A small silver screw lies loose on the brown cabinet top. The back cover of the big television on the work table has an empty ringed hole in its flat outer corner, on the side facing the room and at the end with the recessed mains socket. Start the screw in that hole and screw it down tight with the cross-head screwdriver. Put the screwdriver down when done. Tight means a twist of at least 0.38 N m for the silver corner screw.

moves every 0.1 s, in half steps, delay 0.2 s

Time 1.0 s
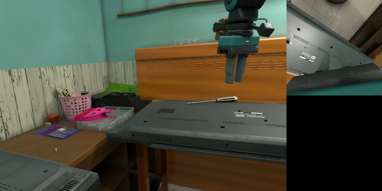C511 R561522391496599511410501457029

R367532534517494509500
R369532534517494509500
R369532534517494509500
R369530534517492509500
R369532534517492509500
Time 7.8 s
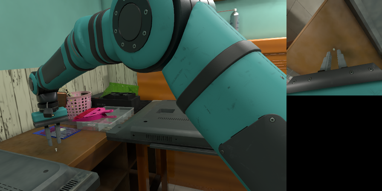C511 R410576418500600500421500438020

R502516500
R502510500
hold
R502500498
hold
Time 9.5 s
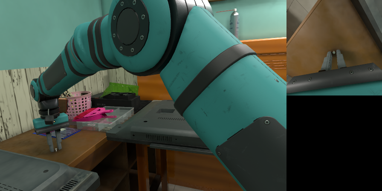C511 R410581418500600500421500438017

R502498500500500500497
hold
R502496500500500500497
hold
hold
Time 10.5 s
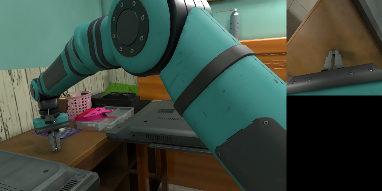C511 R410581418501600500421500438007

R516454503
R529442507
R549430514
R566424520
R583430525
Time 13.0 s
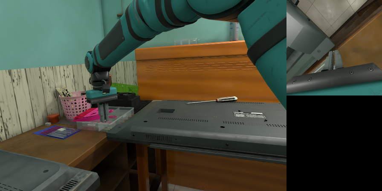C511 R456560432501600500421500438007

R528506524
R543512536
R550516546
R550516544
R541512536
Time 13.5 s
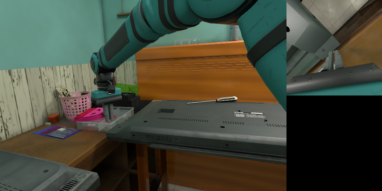C511 R461562437500600500421500438007

R530506523
R517502512
hold
R504498500502500500500
hold
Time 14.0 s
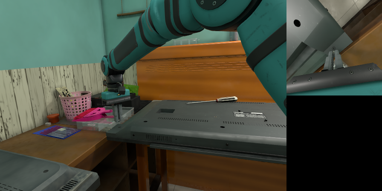C511 R468564443500600500421500438007

hold
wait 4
R498496498
hold
hold
hold
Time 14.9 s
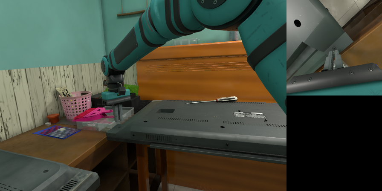C511 R468564443500600500421501438007

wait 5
R502502500
R502506500
R502516498
R502524498
R502524498
R502518500
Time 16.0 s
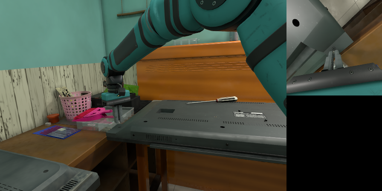C511 R468566443500600500421501438007

R502510500
R502508498
R502506498
R502506498
hold
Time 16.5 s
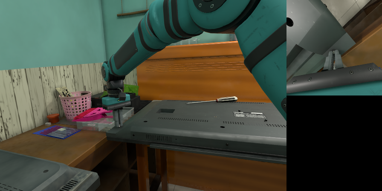C511 R468570443500600500421501438007

R502502500
hold
hold
R502502500500500500521
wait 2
R500502498
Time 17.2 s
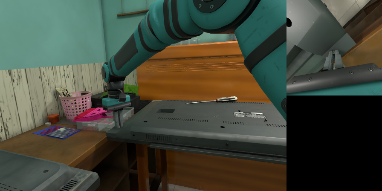C511 R468571443500600500421501438008

R500500498
R500496498
R500484498
R500470498
R502462498
R502468498
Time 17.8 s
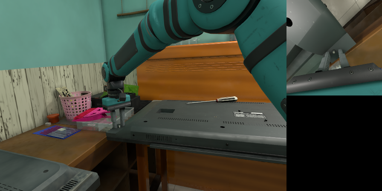C511 R468570443501600500421500438028

R502480500
hold
hold
R502496498
hold
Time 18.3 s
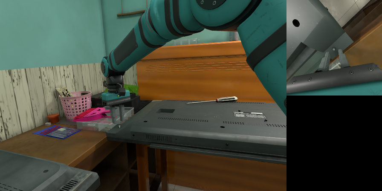C511 R468565443501600500421501438028

hold
R504494500500500502514
R508486499
R522468498502498500500
R538448497504496500500
R558434499506494499500
R577430503508492499500
R593440512512486499500
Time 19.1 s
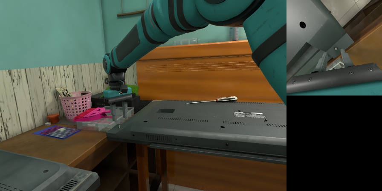C511 R470563443500600501422501438042

R606456518518482496500
R617468526520480496500
R619476529522478496500
R623478533522478496500
R623480533524478494500
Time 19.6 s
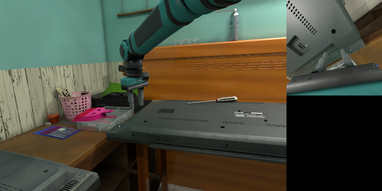C511 R491550446501599511429508430042

R625480531523478492500
R623478531523478492500
R625478531523478492500
R623478533523480492500
R623480533521480490500
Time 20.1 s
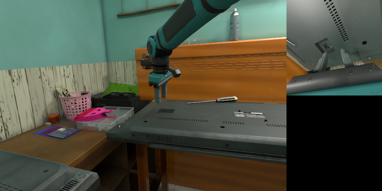C511 R516546452501597526441522422042

R622482535519480490500
R620490539515480489500
R620494541511480489500
R618498543507480489500
R620498543505480489500
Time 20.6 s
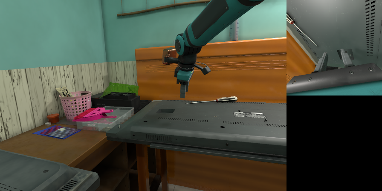C511 R545542461502591542457539418042

R618500543503480490500
R618500543501480488500
R618498543501480488500
R618498543499480488500
R618498543499480490500
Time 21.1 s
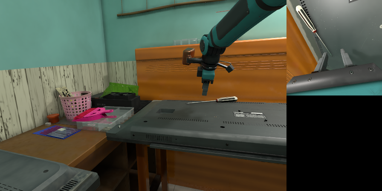C511 R572543471502589545474544414042

R616498542499480490500
R604500537501482490500
R587498530501486492500
R556498519501490494500
R531496511
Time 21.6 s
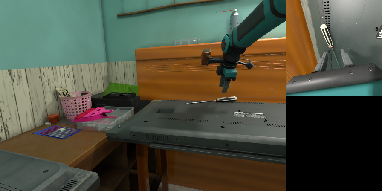C511 R595543480501589545489545411042

R510496503
R504496500
hold
hold
hold
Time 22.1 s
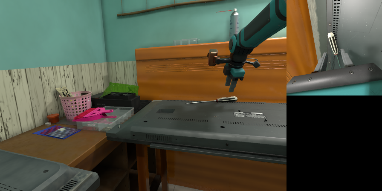C511 R605543484502589546496546411042

R500498498
hold
hold
hold
R498496496
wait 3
R498500500500500500494
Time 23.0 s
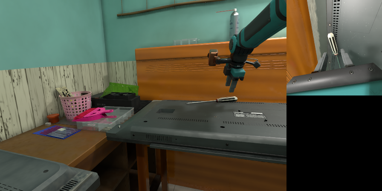C511 R605544484502589546496546411042

R496508504
R491524515
R488540523
R485550530
R487552529
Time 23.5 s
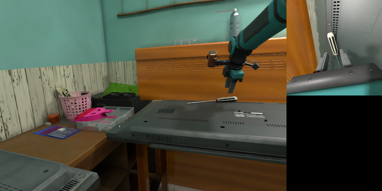C511 R604546486502589545496545411036

R490546525
R494536521
R497528514
R499524510
R499516506
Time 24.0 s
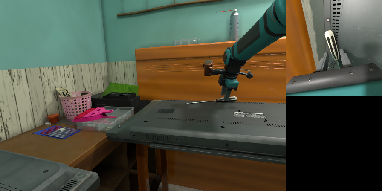C511 R602557492502589545496545411036

R498506504
hold
hold
R500498498
hold
hold
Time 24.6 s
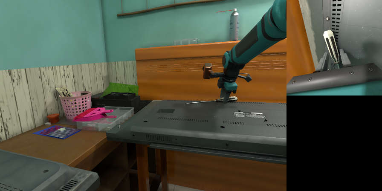C511 R602560493502589545496545411036

R500498498500500500464
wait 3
R500496498
R500494496
R499484490
R496470480
R493454468498504500500
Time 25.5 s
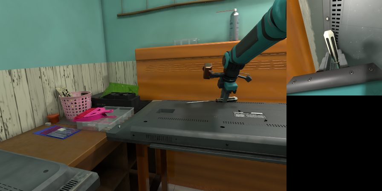C511 R602560493502589545496545411025

R488446459496508500500
R479448448492520499500
R464460435486532499500
R449470424480546498500
R438480415476556496500
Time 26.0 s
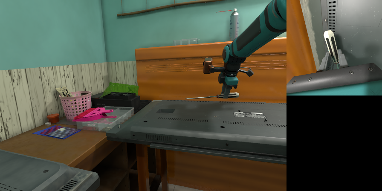C511 R601553487504590543492543410025

R434484412475562492500
R432484410477564490500
R432484410479564488500
R431482408481564486500
R431484408482564484500
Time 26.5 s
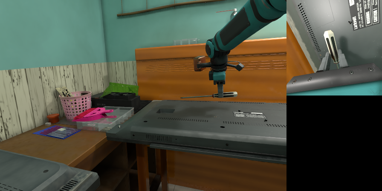C511 R589549471519595525460531414025

R429484408484564481500
R427488408488564481500
R427494408492562481500
R423500409500560482500
R419506407509560485500
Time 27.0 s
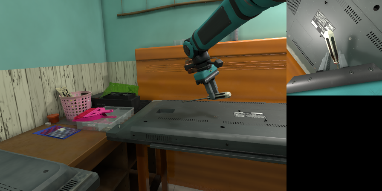C511 R573546450537593497424528441025

R415510405517558486500
R415512403523558490500
R413514403525556490500
R413514405527556491500
R418514411525554492500
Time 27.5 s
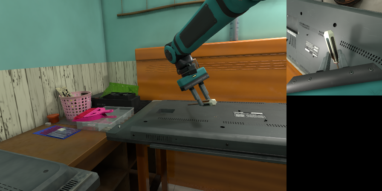C511 R556547430543589485410541482025

R429512422522548494500
R446508441516536495500
R467504463510522497500
R482502482
R493498493502504500500
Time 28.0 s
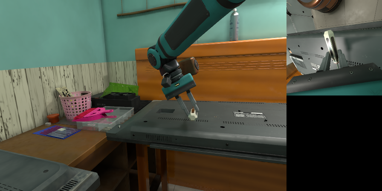C511 R540550413543589485414545522025

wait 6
R502496498
hold
hold
hold
R500504500
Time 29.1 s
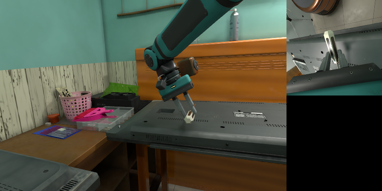C511 R537551410543589485416546529025

R500514500
R500528500
R502538502
R502536500
R502528500
R500514498
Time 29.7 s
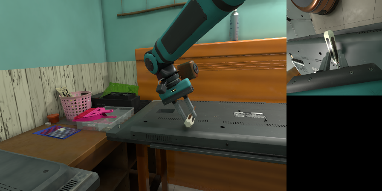C511 R537554410543589485416546529025

R500506498
R500502498
R500500498500500500512
hold
hold
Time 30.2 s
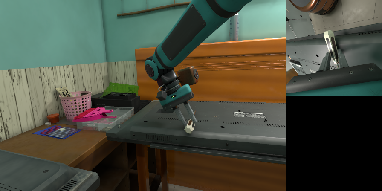C511 R537560410543589485416546529025

hold
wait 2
R500498500502500502508
R500496500504500502500
R500494500512498505500
R500494500521496508500
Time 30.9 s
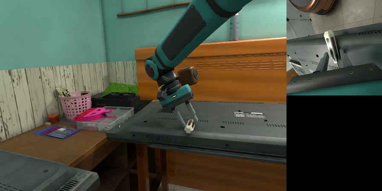C511 R537559410543589485416545530043

R500490498531492511500
R502488498537492511500
R500490498541492510500
R500494500543492508500
R502496502545490508500
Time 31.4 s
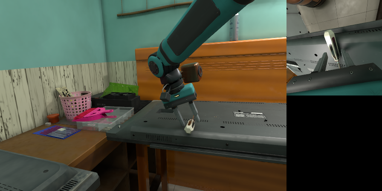C511 R537558410538592501413536533044

R502496502545490506500
R502496502545490506500
R500496502545492506500
R500498502545492504500
R500498502544494500500
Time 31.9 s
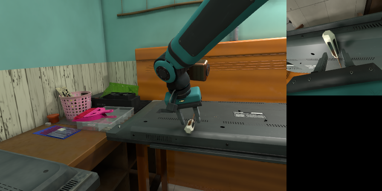C511 R538558411532587537409518536044

R502498502544494498500
R502500502546496496500
R502500502546496494500
R500500502544496494500
R500500502543496492500
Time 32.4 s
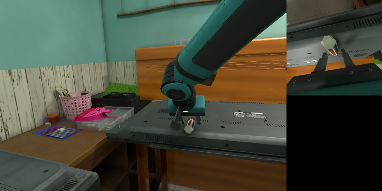C511 R538558412530572562407507537044

R502500502543498492500
R500500502543498490500
R500500504543498488500
R502502504543500486500
R503502506543500484500
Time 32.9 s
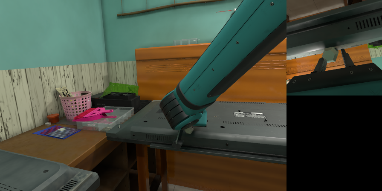C511 R538559412533543584407501536044

R503502506541500486500
R503502506535498487500
R503500508527500489500
R503500510519500492500
hold
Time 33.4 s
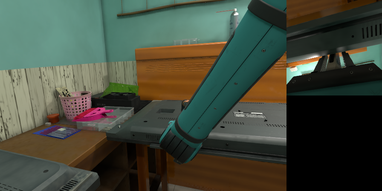C511 R539560414535514593406500535044

R504500504506500497500
hold
hold
hold
R500496498500500500460
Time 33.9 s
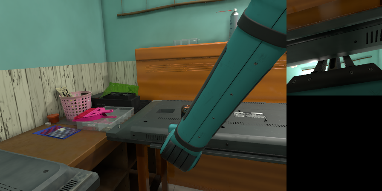C511 R539560415535506593407500535044

R500496500500500500460
R500496500500500500468
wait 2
R502496498
R502490498
R500478498
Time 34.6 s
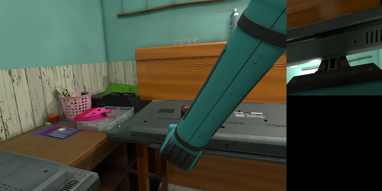C511 R539560415535506593407500536029

R498462498
R489444495494498503500
R477430494486496505500
R459416490475494510500
R445412491467492513500
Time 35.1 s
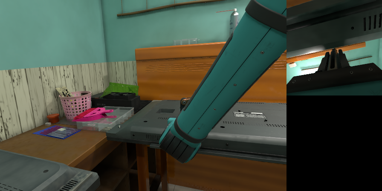C511 R538555415535507593406500535029

R437414492461488512500
R437418494460486506500
R442426497461480493500
R448434499462476483500
R452444502461470471500
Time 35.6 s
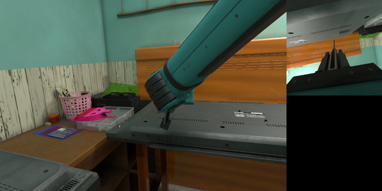C511 R526536413528535590404503528029

R456448504461464463500
R459452508462458457500
R461456510462452453500
R461458510464448453500
R461462512464446453500
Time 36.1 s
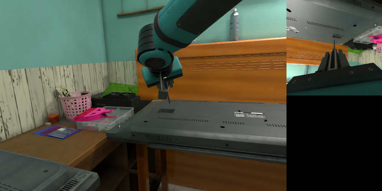C511 R516525415518556581405532499029

R461462512464442455500
R461466516466438455500
R459468518466434457500
R458472520466430457500
R456474522466424459500
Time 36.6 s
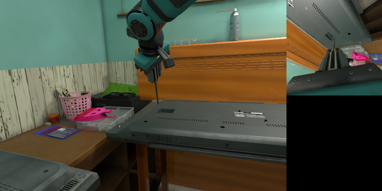C511 R507517418508572568432555451029

R456478524468420461500
R456482526471416465500
R456486528471414468500
R457490530473414472500
R457496530476412476500
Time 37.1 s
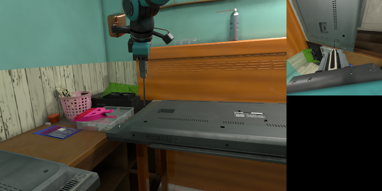C511 R497513423498586550491550414029

R455500530476410480500
R455504532478408484500
R455506534481408488500
R459512534483412491500
R461516530486418495500
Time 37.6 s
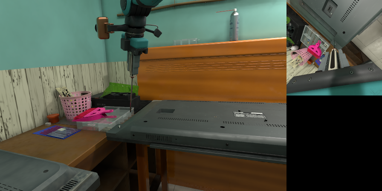C511 R487513430486595528556531423029

R466526521490436497500
R473534512492458499500
R482536504496478498500
R488534499
R494524497
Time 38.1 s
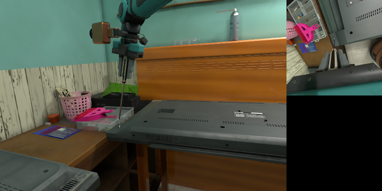C511 R479518435480597510588523457029

R496512496
R500504496
hold
hold
hold
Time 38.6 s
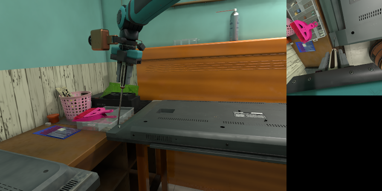C511 R477523435480597509589522459029

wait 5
R502496502
R502498504500504500500
R507500509498508502500
R509504513498510502500
R509506513498510502500
R507506507
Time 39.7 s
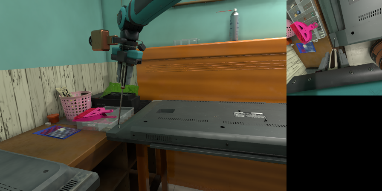C511 R478523436480597510587522457029

R504506504
R502504500
hold
R500502500
hold
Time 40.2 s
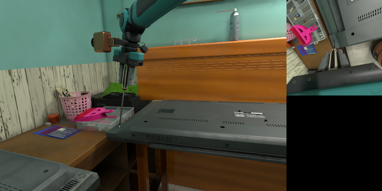C511 R479525438479597510586523454029

hold
R500500498
R500498496
R499498494
R497498492
R497498490
hold
